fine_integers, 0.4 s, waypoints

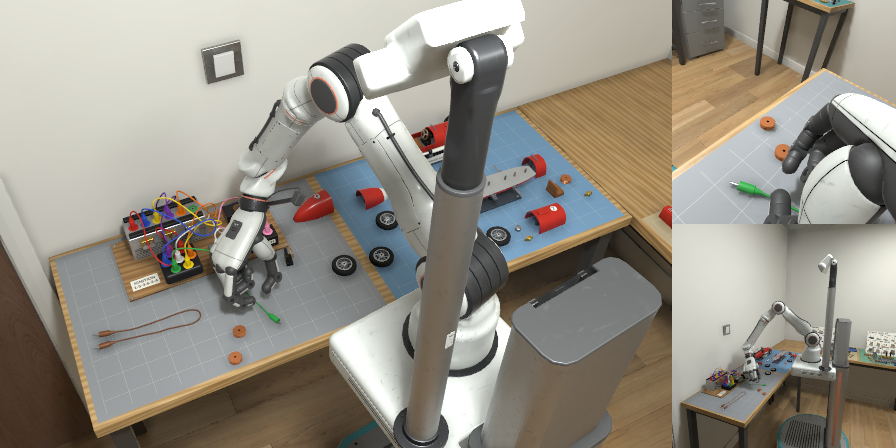R 427 205 41, -37 -8 -93, -22 98 0, 10, tips 25 44 154, 25 89 157, 9 62 105, -14 57 94, -30 55 84. Base. Camera -463 567 1269, 58 -36 -73, -54 -84 -1
42733,20518,4094,3011,-27386,613,977,2457,4441,15443,2466,8906,15686,878,6190,10529,-1389,5677,9372,-3007,5532,8448,0,0,0

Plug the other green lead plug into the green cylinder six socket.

39519,19834,866,3576,-27346,665,982,2459,4446,15442,2463,8869,15681,880,6185,10503,-1394,5725,9372,-2972,5528,8451,1,7,3
